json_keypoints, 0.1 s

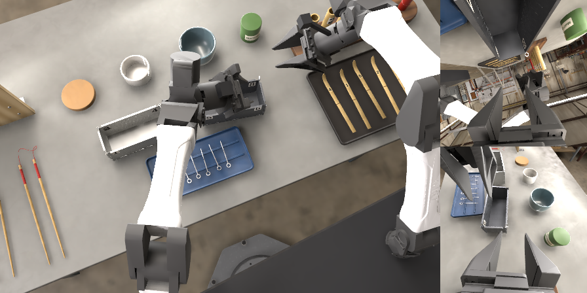R 573 -235 144, 24 67 -71, 95 -32 2, 45. L 521 -120 146, -7 -93 -36, 96 -17 24, 45. Camera 231 86 924, 25 -12 -96, -44 -90 0
{"right": {"points": [544.5, -314.7, 228.5, 542.1, -224.4, 142.9, 604.2, -245.1, 144.4]}, "left": {"points": [530.3, -8.7, 189.0, 552.5, -125.7, 153.2, 490.4, -114.7, 137.8]}}

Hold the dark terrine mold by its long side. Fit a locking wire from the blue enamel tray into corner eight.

{"done": true}
